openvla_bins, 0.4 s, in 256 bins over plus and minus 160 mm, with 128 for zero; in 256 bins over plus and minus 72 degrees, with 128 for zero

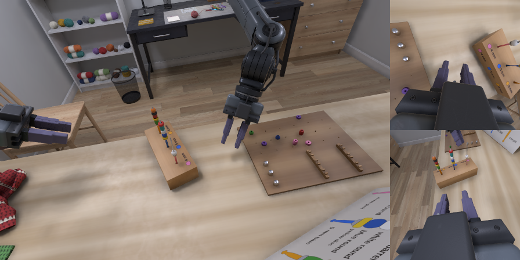R -325 6 498, 88 18 44, 22 67 -71, 30. L 102 31 569, -27 92 29, -95 -31 10, 29. Base. Camera 512, -10 -70 -70

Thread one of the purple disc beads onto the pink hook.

128 128 128 128 128 128 83 154 125 136 143 115 108 78 128 128 128
